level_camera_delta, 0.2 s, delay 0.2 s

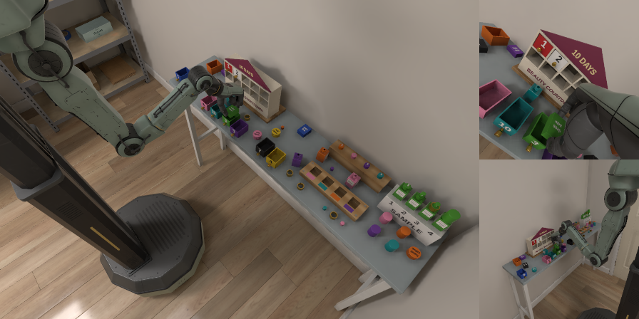R -52 919 870, 8 99 -9, 75 0 66, 29, tips 19 22 149, 19 86 150, 8 54 75, -13 51 67. Base. Camera 1008, -2 83 55, 100 2 0

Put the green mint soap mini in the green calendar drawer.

R504508495500500499485t500511498i501489498m500499501r500499501 B500500500
